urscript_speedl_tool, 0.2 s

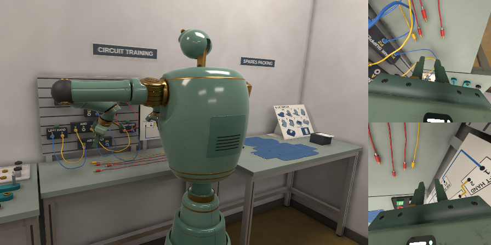R -124 363 1536, 11 88 46, -87 -15 48, 26. L -424 374 1208, -41 90 17, 3 19 -98, 26. Base. Camera 523, 1 20 98, 100 -5 0

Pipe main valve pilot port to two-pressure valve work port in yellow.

speedl(in_tool([0.022, -0.059, 0.135, 0.46, -0.11, 0.50]), a=5) # right
rq_move(195) # right
speedl(in_tool([0.078, 0.043, 0.077, -0.50, -0.20, -0.48]), a=5) # left
rq_move(195) # left
set_base([0.000, 0.000, 0.00])
